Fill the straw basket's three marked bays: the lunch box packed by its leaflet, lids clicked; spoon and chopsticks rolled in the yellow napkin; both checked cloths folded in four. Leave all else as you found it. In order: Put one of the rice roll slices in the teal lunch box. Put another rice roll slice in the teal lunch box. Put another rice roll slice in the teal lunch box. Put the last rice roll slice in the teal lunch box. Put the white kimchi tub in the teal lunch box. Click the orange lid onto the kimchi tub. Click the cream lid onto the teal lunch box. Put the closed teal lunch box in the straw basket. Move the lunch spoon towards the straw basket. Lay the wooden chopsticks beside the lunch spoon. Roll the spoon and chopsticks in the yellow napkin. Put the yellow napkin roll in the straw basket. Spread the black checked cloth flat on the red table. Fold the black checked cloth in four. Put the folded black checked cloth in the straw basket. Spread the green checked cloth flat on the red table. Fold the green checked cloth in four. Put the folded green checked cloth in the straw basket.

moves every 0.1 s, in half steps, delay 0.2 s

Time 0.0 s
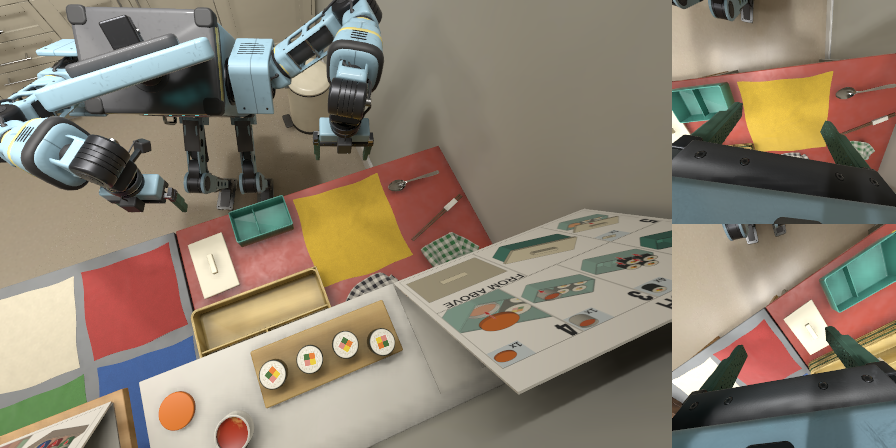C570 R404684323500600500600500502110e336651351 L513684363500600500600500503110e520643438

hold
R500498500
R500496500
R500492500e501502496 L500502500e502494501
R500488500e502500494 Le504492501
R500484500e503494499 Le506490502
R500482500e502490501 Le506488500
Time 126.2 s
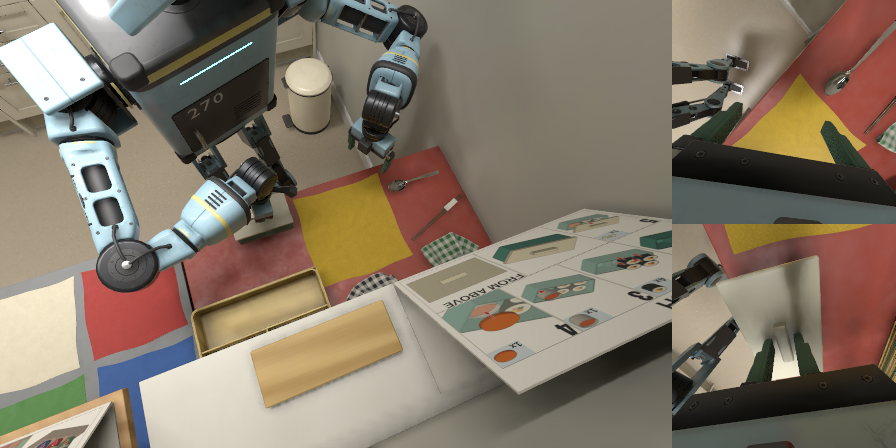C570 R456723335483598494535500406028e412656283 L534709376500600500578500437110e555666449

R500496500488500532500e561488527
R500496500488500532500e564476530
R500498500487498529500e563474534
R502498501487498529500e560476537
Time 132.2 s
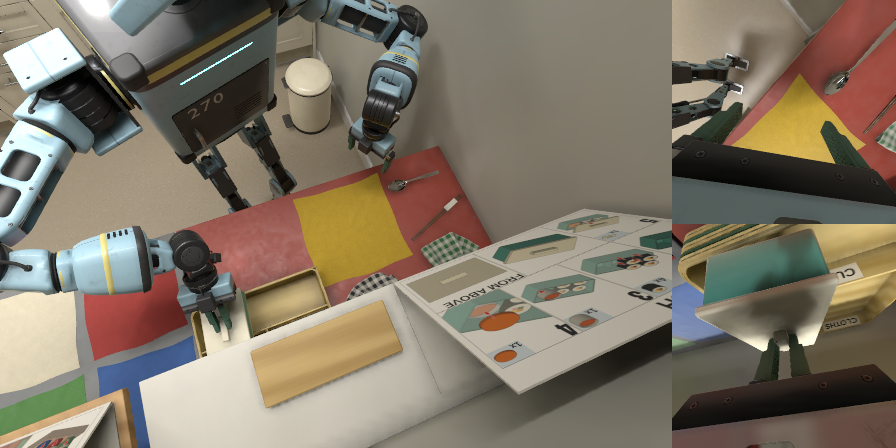C570 R445704254521571433595500530015e367629277 L534709376500600500578500437110e555665450

R519500451500496500500e509496499
R519498451e511498497
R516496455498496499500e513496498
R508500473
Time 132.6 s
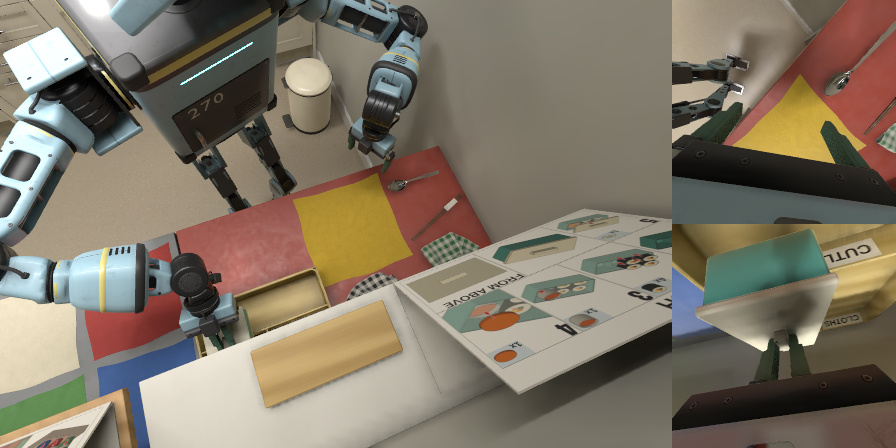C570 R449704243524571434594501535015e367630277 L535709376500600500578500437110e555666450

hold
hold
hold
hold
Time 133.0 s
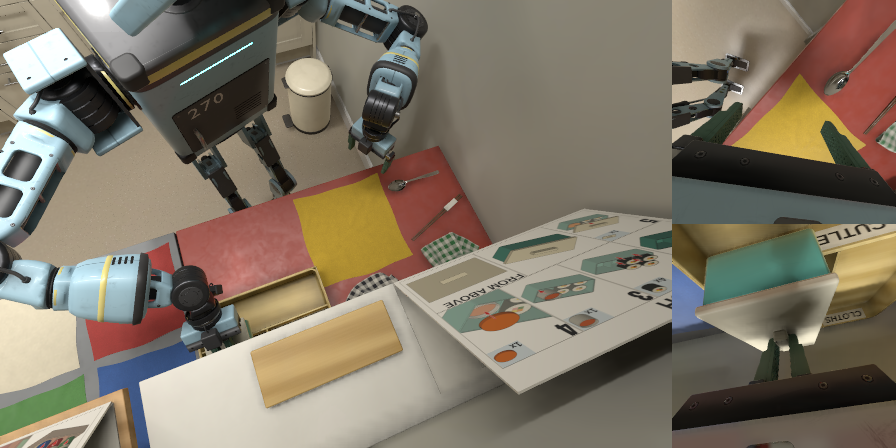C570 R450704238525571434593501536015e369629276 L535709376500600500578500437110e555666449

R501498498
R506498487
R511498476
R513498471
R513498471
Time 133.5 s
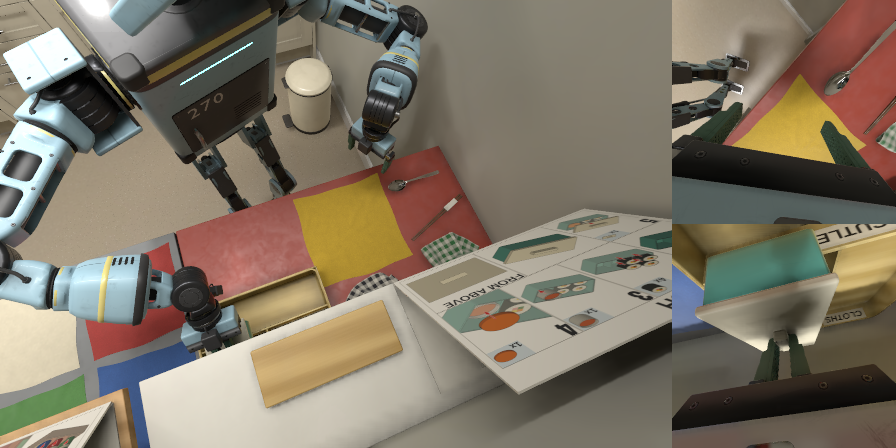C570 R451704237525571434593500536015e369629276 L534709376500600500578500437110e555666449

R511498470
R511498470
R511498470
R511500472
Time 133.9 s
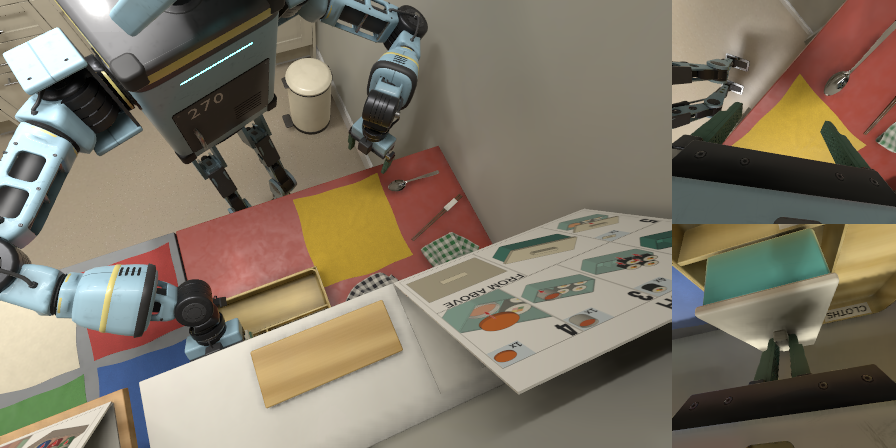C570 R454704230525571434593500536015e372629276 L535709376500600500578500437110e555666449

R505510483
R501518496
R499520502
R499520502
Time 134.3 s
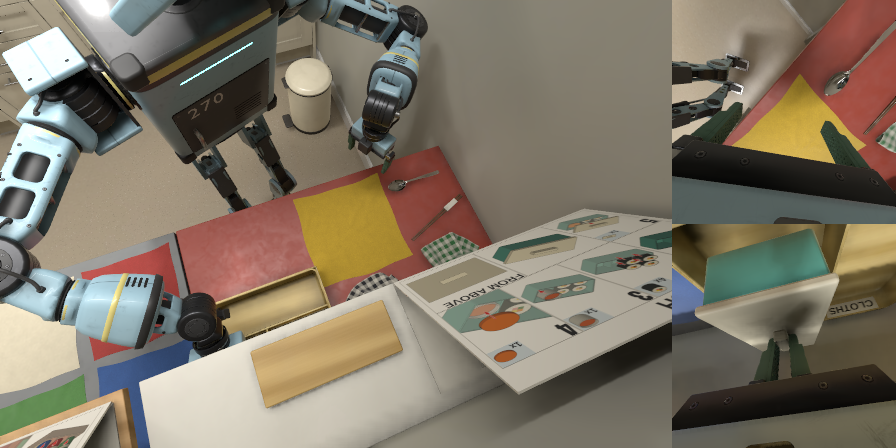C570 R456705224525571434593500536015e376630275 L535709376500600500578500437110e555666449

R499522502501500498500
R500522500
R500524500
R499522502
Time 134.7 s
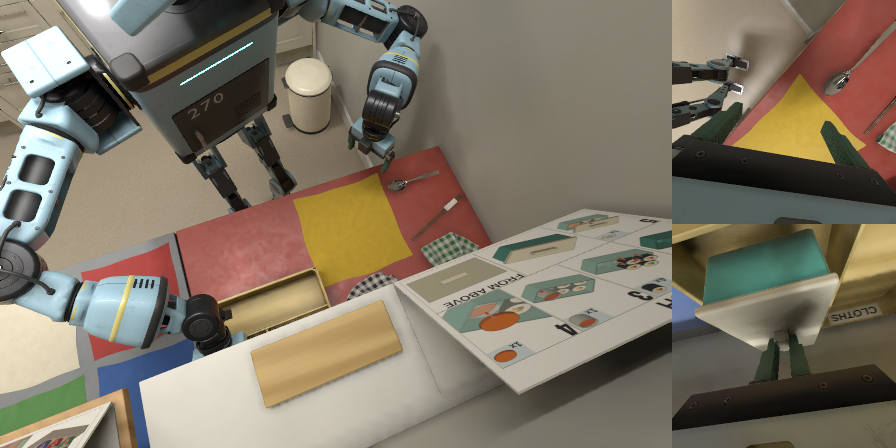C570 R456711224526571434593500536015e377633275 L535709376500600500578500437110e555666449

R499522502e511506499
R499520502
R500514500
R499510502
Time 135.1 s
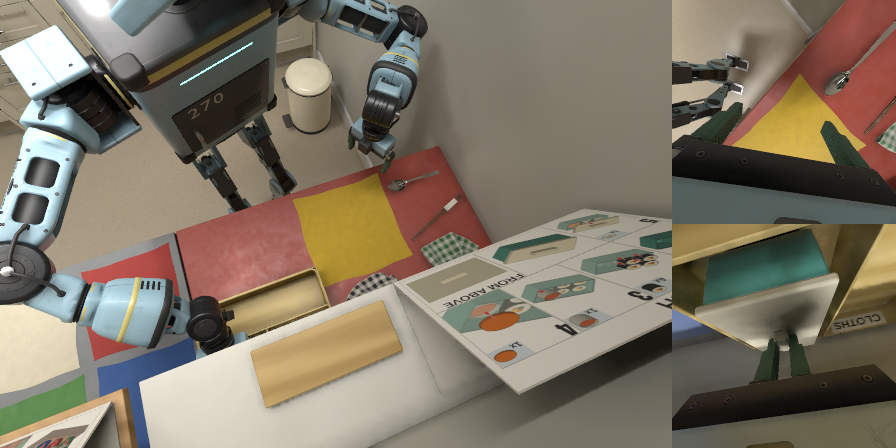C570 R456716224526571434593500536015e379636275 L534709376500600500578500437110e555666449

R499506502
R499506502
R500506500
R500506500
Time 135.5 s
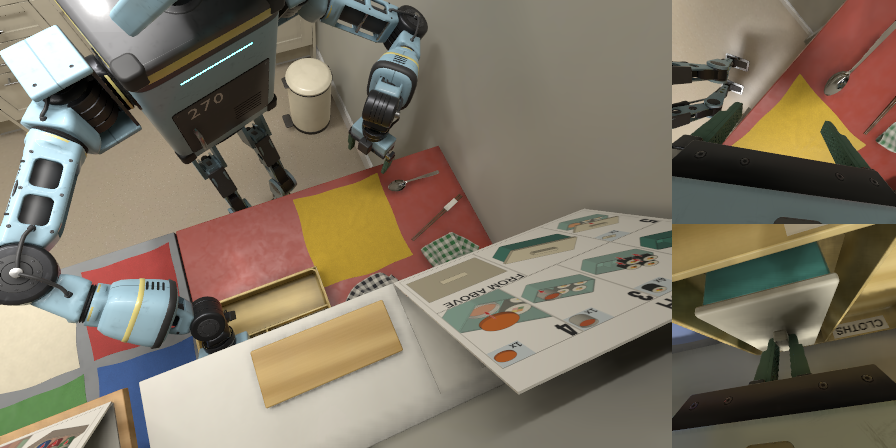C570 R456719224526571434593500536015e380637275 L534709376500600500578500437110e555666449

hold
R499504502
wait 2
R500504500502500501521
R500502500
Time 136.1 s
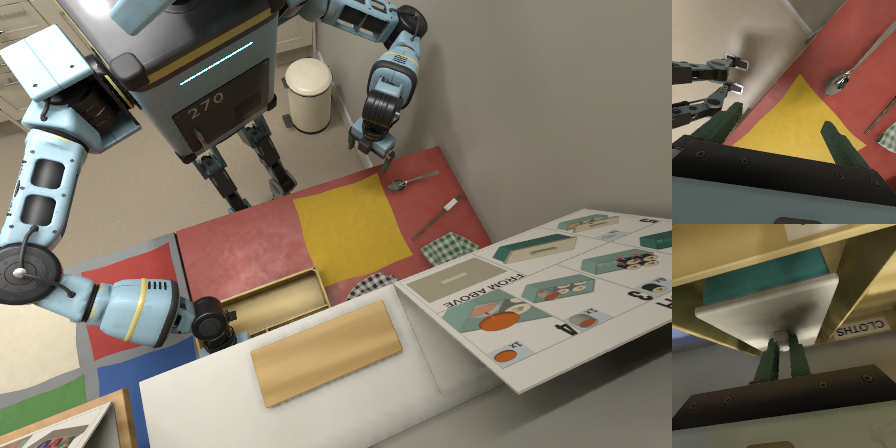C570 R456720224526570433593500536015e380638275 L534709376500600500578500437110e555666449

hold
R498502499
hold
hold
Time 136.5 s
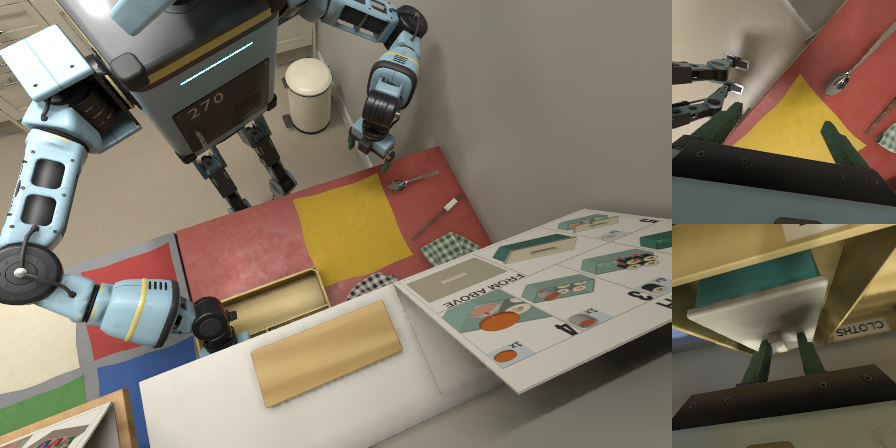C570 R456720224526570434593500536036e380638275 L535709376500600500578500437110e555666449

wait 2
R495490509502500501503
R490478518502500501504
R492470520
R494476519
R496484511
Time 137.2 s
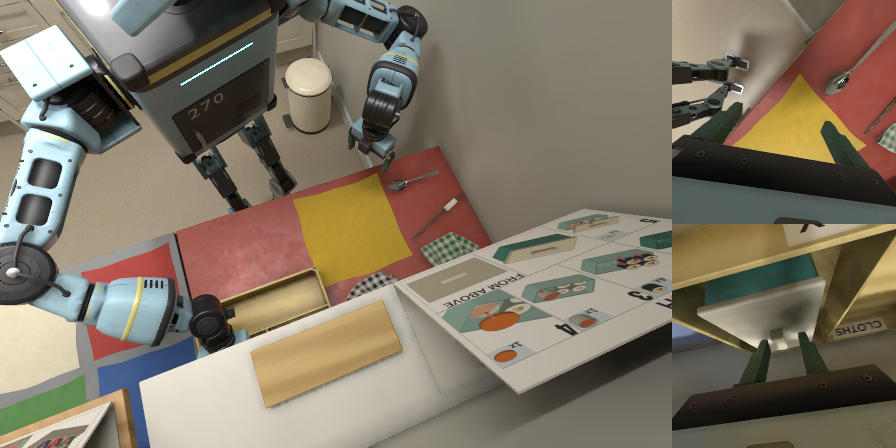C570 R455718226525571434593500536040e378636275 L534709376500600500578500437110e555666449

hold
hold
hold
R494486534506500502500 L519508500500510500490
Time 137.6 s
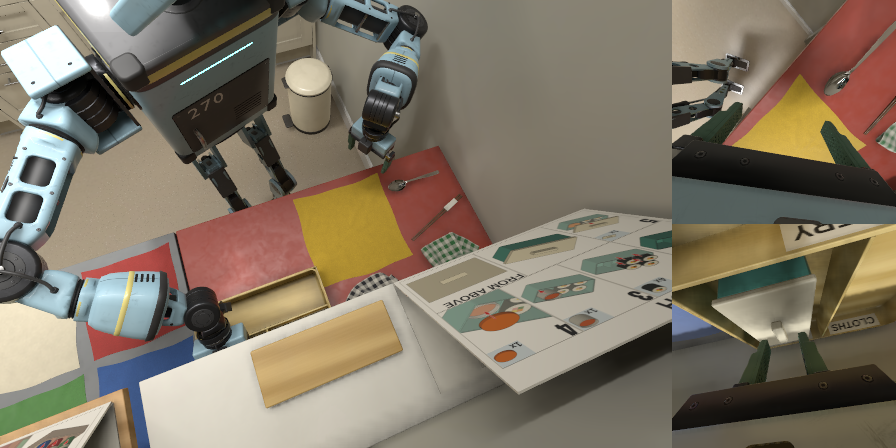C570 R454715229525571434593500536040e376635275 L535709376500600500578500437110e555666449

R488474567511500505500 L540518498500520500480
R486466579513500506500 L547522498500522500500
R486468579515500507503e480472504 L546522500500522500488
R487468577515500507500e484472504 L545520497501522498500
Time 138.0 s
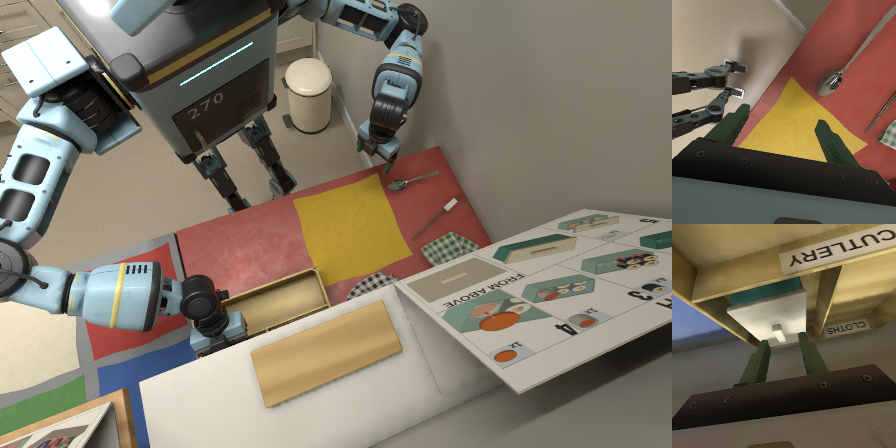C570 R452711238524575438593500536040e373632275 L540711376500600500572500430090e555665451

R487472577515500507500e489478503 L545520497499522497493
R495488582519500508500e504484499 L545520497498518499500
R509498586522500509500 L547518498500514500492
R514506590524500510500 L547520496501512498500
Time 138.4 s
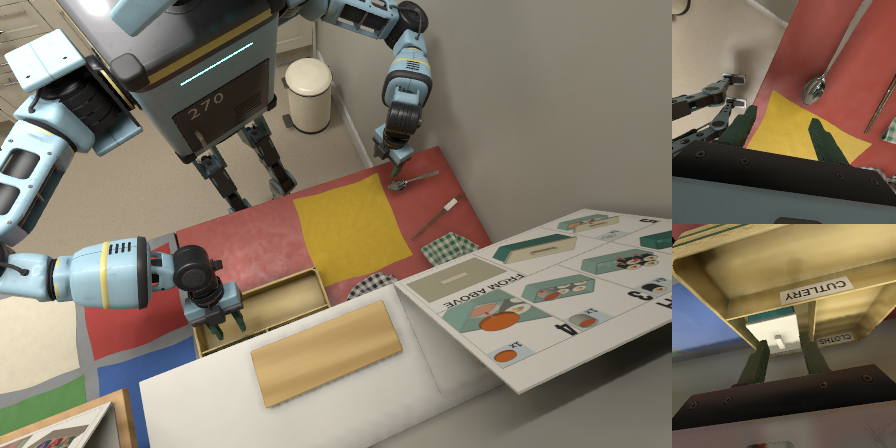C570 R449705256520582447593500536043e369627276 L550716375500600500559500419073e555664452

R512506590526500510500 L547520496499512497493
R511506587526500510500 L547518496498512499500
R512506590524500510503 L547518498500512500492
R512506590524500510500e544494499 L547520496500512500500
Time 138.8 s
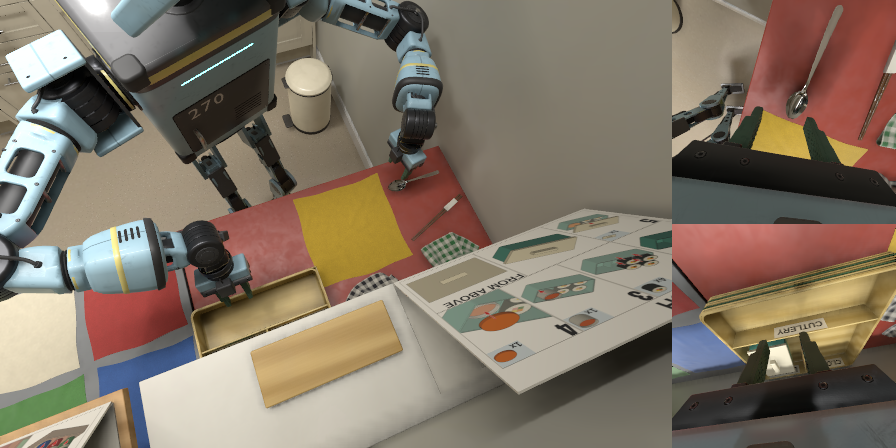C570 R452706275514592464593500536043e375625276 L560720375500600500551500414058e556664452

R510506583524500510500 L543520497501512498497
R508504555515500507500 L532516497501508498500
R504506526508500502500 L520514498500506500497
R502504515504500501500 L515510498
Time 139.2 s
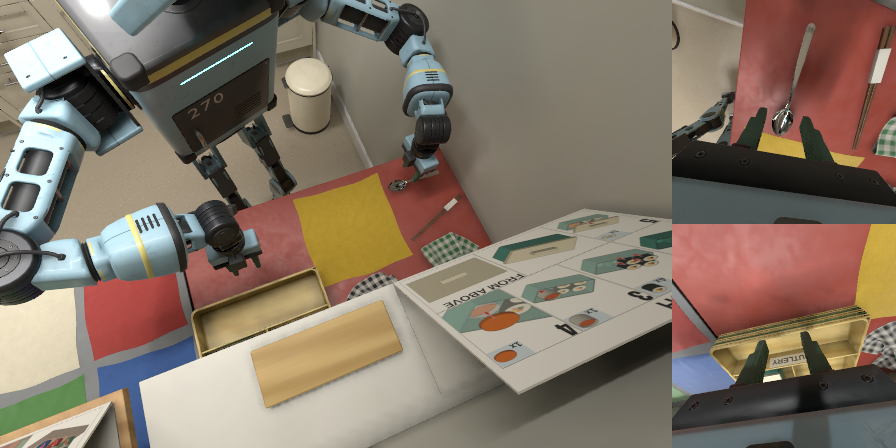C570 R455707294508598480593500536046e384624275 L570725374500600500543500410047e556664449

R502504513504500501500 L513510498500502500496
R504504514 L513512498501504498500
R503504511502500501500 L513510498
R501502509502500501500 L509506499498502499500
